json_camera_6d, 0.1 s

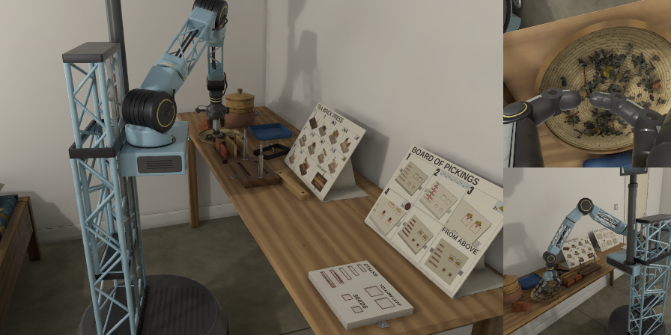R -177 -159 2264, -2 90 44, -6 -44 90, 10, tips 0 -20 158, 30 125 157, 0 13 160, -30 124 157. Base. Camera 1520, 1 -93 -38
{"arm": {"position": [-0.177, -0.159, 2.264], "rotation": [-0.998, 0.005, -0.063, -0.059, -0.440, 0.896], "gripper": 0.010, "thumb": [0.000, -0.020, 0.158], "index": [0.030, 0.125, 0.157], "middle": [0.000, 0.013, 0.160], "ring": [-0.030, 0.124, 0.157]}, "base": [0.000, 0.000, 0.000]}

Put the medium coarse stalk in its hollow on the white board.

{"arm": {"position": [-0.176, -0.155, 2.267], "rotation": [-0.998, 0.005, -0.063, -0.059, -0.440, 0.896], "gripper": 0.008, "thumb": [0.000, -0.018, 0.158], "index": [0.030, 0.121, 0.159], "middle": [0.000, 0.011, 0.159], "ring": [-0.030, 0.122, 0.160]}, "base": [0.000, 0.000, 0.000]}
